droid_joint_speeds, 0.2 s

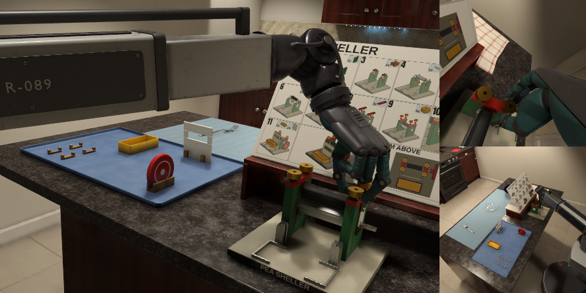R joints 14 95 146 -35 -84 74, 676 -258 142, 1 1 -100, 4 -100 -1, 29, tips 15 26 122, 23 71 123, 6 69 123, -8 31 78, -18 32 70. Torso joints 702. Base. Camera 88 -541 381, 67 69 -29, 73 -68 7

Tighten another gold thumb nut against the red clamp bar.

[0.00, 0.00, 0.000, 0.00, 0.00, 0.00, 0.78, 0.001, 0.015, 0.000, 0.000, -0.013, 0.000, 0.000, -0.021, 0.000, 0.000, 0.000, 0.000, 0.000, 0.000, 0.000, 0.000, 0.000, 0.000, 0.00]
